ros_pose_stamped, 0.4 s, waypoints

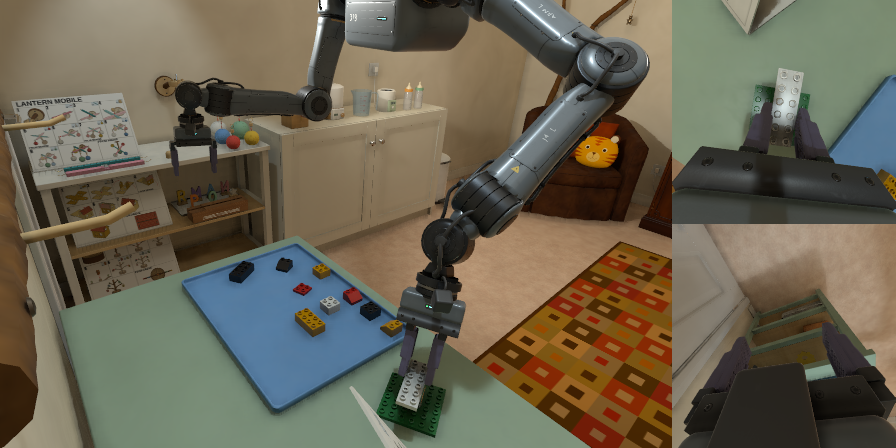R 498 -247 943, 5 5 -100, -100 2 -5, 94. L 325 595 858, 36 26 -90, 64 -77 4, 31. Base. Camera 670 964 1357, -42 -79 -45, -89 45 2
right_pose: {position: {x: 0.4975, y: -0.2473, z: 0.9429}, orientation: {x: -0.700, y: 0.713, z: 0.000, w: 0.036}}
right_gripper: {position: 0.0940}
left_pose: {position: {x: 0.3247, y: 0.5951, z: 0.8584}, orientation: {x: -0.914, y: -0.337, z: -0.218, w: 0.061}}
left_gripper: {position: 0.0306}
base: {forward: 0.0000, left: 0.0000, turn_left: 0.000}

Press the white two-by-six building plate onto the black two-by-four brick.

right_pose: {position: {x: 0.4966, y: -0.2474, z: 0.9426}, orientation: {x: -0.700, y: 0.713, z: 0.000, w: 0.035}}
left_pose: {position: {x: 0.3229, y: 0.5952, z: 0.8576}, orientation: {x: -0.899, y: -0.338, z: -0.275, w: 0.036}}
left_gripper: {position: 0.0166}
base: {forward: -0.0001, left: 0.0002, turn_left: 0.000}
